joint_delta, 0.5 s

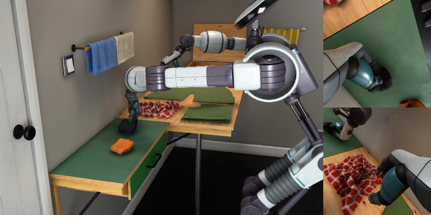R joints 101 84 -65 109 90 -59 0, 675 -465 981, -1 0 -100, 91 42 -1, 60, tips 21 17 153, 30 98 154, 6 98 154. L joints 116 -1 -102 57 80 -102 -25, 778 -33 827, -11 90 -43, -6 43 90, 0, tips 20 -44 154, 29 -64 155, 4 -59 154. Torso joints 376. Base. Camera 105 1658 1491, 27 -91 -31, -96 -28 -2

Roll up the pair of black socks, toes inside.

R500500500500500500500499t500500500i500500500m500500500 L498497503495500504498500t505462484i499524489m503510494 B500500500
